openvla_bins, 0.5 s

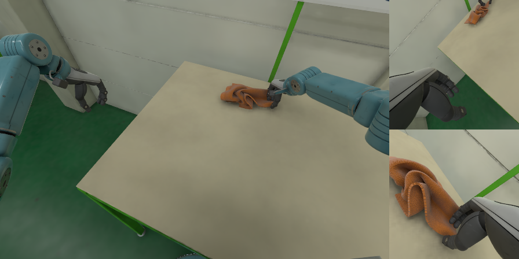R 319 -116 778, 0 58 81, 2 -81 58, 29, tips 15 23 125, 21 67 125, 5 66 125. L -325 -81 609, -9 74 66, -48 55 -68, 34, tips 15 -22 125, 21 -71 126, 4 -72 125. Base. Head -5 52. Camera 556, 0 -62 -79

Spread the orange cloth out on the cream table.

128 124 131 132 128 127 31 128 133 128 128 121 129 128 122 128 128 128 128 128 128 128 92 128 128 128 128 128 128 128 128 128 128 128 128 128 128
